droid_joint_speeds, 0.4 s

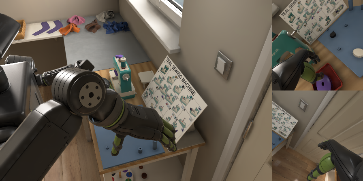R joints 8 118 32 111 -67 82 -146, 359 -335 511, 0 0 -100, 100 0 0, 96, tips 15 -12 123, 21 106 124, 4 106 125, -13 107 122, -28 104 102. L joints -18 41 17 121 47 -69 -2, 366 369 58, -1 0 -100, -98 18 1, 39, tips 15 -20 125, 24 -74 126, 6 -74 125, -10 -40 66, -22 -40 59. Torso joints 423. Base. Camera 261 -632 930, 22 73 -64, 96 -30 -1

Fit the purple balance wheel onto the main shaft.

[0.00, 0.00, 0.00, 0.00, 0.00, 0.00, 0.00, 0.00, 0.000, 0.000, 0.000, 0.000, 0.000, 0.000, 0.000, 0.000, 0.000, 0.000, 0.000, 0.000, 0.000, 0.000, 0.000, -0.12, 0.23, 0.15, -0.17, 0.72, 0.07, -0.83, 0.32, 0.000, 0.000, 0.000, 0.000, -0.007, 0.000, 0.000, -0.007, 0.001, 0.000, 0.000, 0.000, 0.002, 0.002, 0.004, 0.001, 0.000, 0.000, 0.000]
